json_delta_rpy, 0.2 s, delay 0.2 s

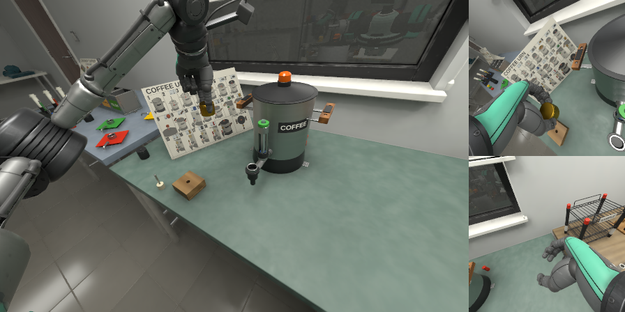R 500 -320 1090, 44 47 -77, 64 -76 -11, 34, tips 15 22 124, 24 71 125, 6 72 125, -10 40 66, -21 39 60. L 582 253 1014, -6 -4 -100, -80 -60 7, 31, tips 14 -22 124, 24 -67 125, 6 -69 125, -10 -43 56, -22 -42 51. Base. Head 20 24. Camera 207 32 1180, 71 31 -63, 33 -94 -9

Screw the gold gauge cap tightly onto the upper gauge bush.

{"left": {"position": {"x": 6.9, "y": -35.2, "z": 0.7}, "rotation": {"roll": 0.3, "pitch": -0.3, "yaw": 8.3}, "grip": 0.17}}
